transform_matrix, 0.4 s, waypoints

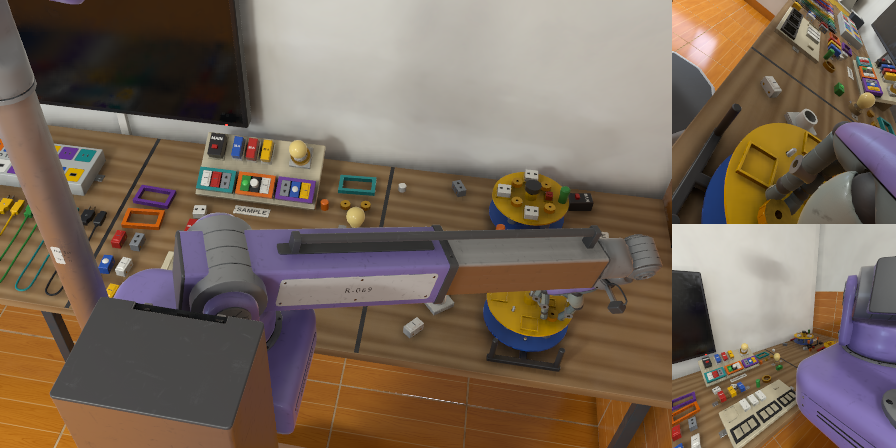R 358 -561 100, -1 0 -100, 18 98 0, 17, tips 14 30 122, 24 63 123, 7 63 123, -8 31 77, -18 32 69. Base. Camera -623 -305 1312, 68 13 -72, 19 -98 0
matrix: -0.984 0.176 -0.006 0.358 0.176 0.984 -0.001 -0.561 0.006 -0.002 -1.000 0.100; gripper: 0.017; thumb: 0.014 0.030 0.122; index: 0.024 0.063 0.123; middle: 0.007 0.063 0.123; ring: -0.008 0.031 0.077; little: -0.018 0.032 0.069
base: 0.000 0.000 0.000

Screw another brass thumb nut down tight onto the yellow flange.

matrix: -0.386 0.922 -0.001 0.358 0.922 0.386 0.000 -0.561 0.000 -0.001 -1.000 0.100; gripper: 0.002; thumb: 0.017 0.044 0.117; index: 0.023 0.055 0.121; middle: 0.006 0.055 0.120; ring: -0.008 0.030 0.071; little: -0.016 0.030 0.062
